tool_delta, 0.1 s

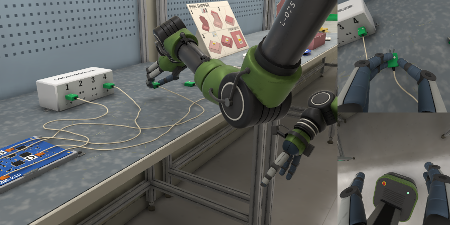R 291 508 855, -39 92 2, 64 26 72, 126, tips 0 -75 146, 12 74 147, -12 74 147. L -47 271 1057, -49 67 56, 84 21 49, 14, tips 0 16 144, 12 -10 144, -12 -19 147. Camera 1190, -1 33 94, 100 3 0

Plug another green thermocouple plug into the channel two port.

R500500500 L495437506506498494486t500495499i500499500m500511496
